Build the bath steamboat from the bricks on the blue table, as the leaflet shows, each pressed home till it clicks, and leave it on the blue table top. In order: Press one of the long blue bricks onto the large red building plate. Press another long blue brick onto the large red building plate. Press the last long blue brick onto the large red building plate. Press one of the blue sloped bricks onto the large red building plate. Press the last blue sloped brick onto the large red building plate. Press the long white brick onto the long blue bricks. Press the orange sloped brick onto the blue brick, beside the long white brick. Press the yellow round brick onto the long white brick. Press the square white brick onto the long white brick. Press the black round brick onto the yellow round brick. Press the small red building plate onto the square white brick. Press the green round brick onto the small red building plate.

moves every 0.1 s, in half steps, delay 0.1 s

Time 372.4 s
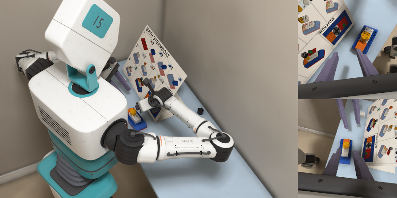C548 R500815524468579552585500553037e567759430 L481835560557579477463500407054e369783558

L467508573500444498500
L468508575502444498500
L468510575502442498500
L469510573500442498500
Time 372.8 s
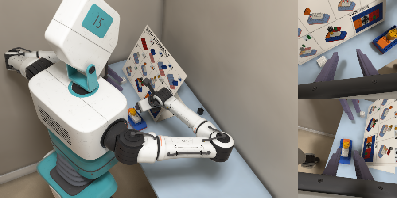C548 R500815524468579552585500553037e567759430 L473837579563578508512500401054e359777555

L471512573500444500500
L475516572502446500500
L487522560502460500500
L500526543500474500500
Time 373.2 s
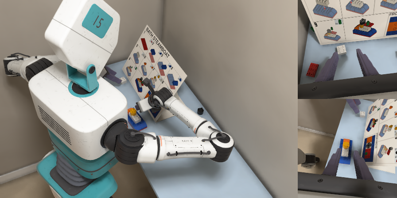C548 R500815524468580552585500552037e567759430 L467840595555577532551500414054e358782551

L503518524500486500500
hold
hold
hold
L512516508
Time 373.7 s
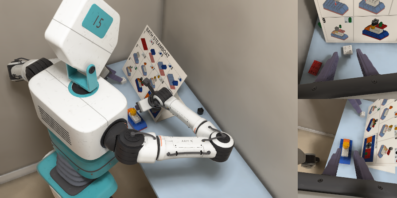C548 R500815524468580552585500552037e567759430 L468843599552577537558500418054e361788549

L523532514
L528538517
L526538517
L521528514
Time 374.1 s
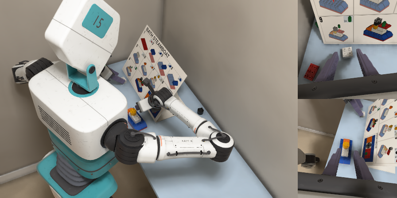C548 R500815524468580552585500552037e567759430 L472849602552577537558500418054e367793549

L514518510
L505510505
hold
L500500500
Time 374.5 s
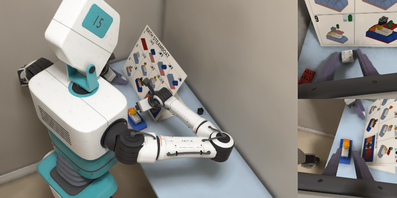C548 R500815524468580552585500552037e567759430 L475854604552577537558500418054e371796549

L500500500500500500460
L500500500500500500460
L500500500500500500460
L500500500500500500460
L500500500500500500490
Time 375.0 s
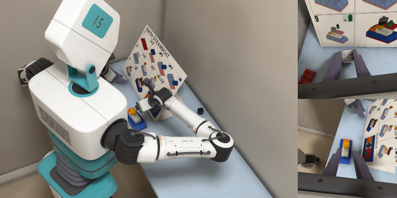C548 R500815524468580552585500553037e567759430 L475854604552577537558500418031e371796549

L500500500500500500490
L500500500500500500490
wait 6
L502482487500508500500
L505464473500520500500
L511464453500536500500
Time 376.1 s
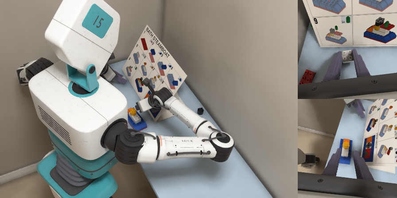C548 R500815524468580552585500552037e567759430 L475851602554577535554500416031e370795549

L516470436500548500500
L518474425500554500500
L518476425498556498500
L516476426498556498500
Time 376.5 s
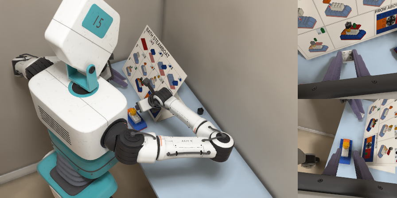C548 R500815524468579552585500552037e567759430 L479845588563577513520501402031e366786554

L516476426498556500500
L518476423500556500500
L518476423500556500500
L518476425498556500500
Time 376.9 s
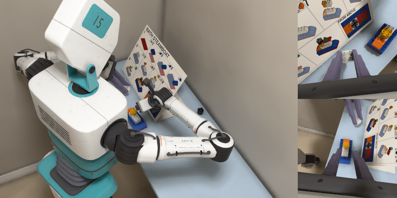C548 R500815524468580552585500552037e567759430 L482839571563577486478501403031e367782558

L518476425498556500500
L516478426500556500500
L516478426500556500500
L518480425500554500500
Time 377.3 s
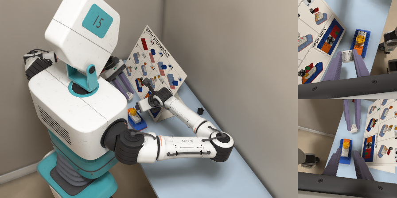C548 R500815524468580552585500552037e567759430 L486834554551577461439500421031e377785561

L521486427500550500500
L520496435500536500500
L517508452500522500500
L509508474500510500500
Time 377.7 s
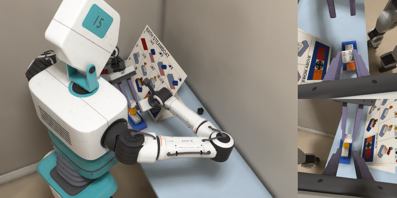C548 R500815524468580552585500552037e567759430 L490832539535577447416500445031e391789564

hold
L500500500
hold
L502500498
L509506484
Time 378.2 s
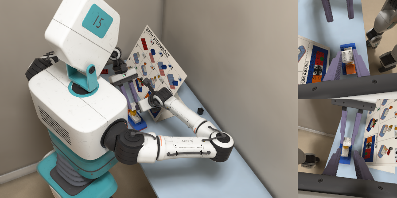C548 R500815524468580552585500553037e567759430 L491833537534577446415500447031e394790563

L517512470
L520514466
L518516468
L511522482
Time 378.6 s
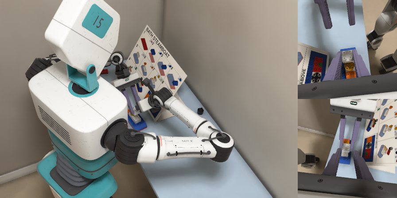C548 R500815524468580552585500552037e567759430 L495835531534577446415500447031e397792562

L503524495
L498522502
L496518503
L498514502
